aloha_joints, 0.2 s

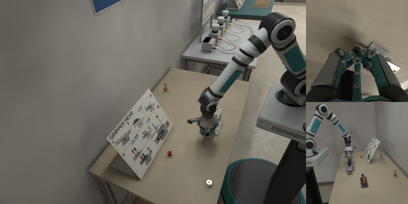R joints -44 28 119 -13 40 159, 388 274 89, 2 -18 -98, -25 -95 17, 22, tips 0 -17 145, 17 -6 146, 12 16 147, -10 17 147, -18 -4 146. Torso joints 758. Base. Camera 113 1067 1004, 49 -59 -64, -82 -57 -9
[-0.777, 0.494, 2.083, -0.225, 0.689, 2.778, 0.14, 0.000, -0.017, 0.145, 0.017, -0.006, 0.146, 0.012, 0.016, 0.147, -0.010, 0.017, 0.147, -0.018, -0.004, 0.146, 0.758, 0.000, 0.000, 0.000]

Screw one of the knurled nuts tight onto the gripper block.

[-0.778, 0.485, 2.088, -0.229, 0.697, 2.942, 0.05, 0.000, -0.018, 0.145, 0.016, -0.006, 0.146, 0.012, 0.015, 0.147, -0.011, 0.017, 0.147, -0.018, -0.004, 0.147, 0.758, 0.000, 0.000, 0.000]
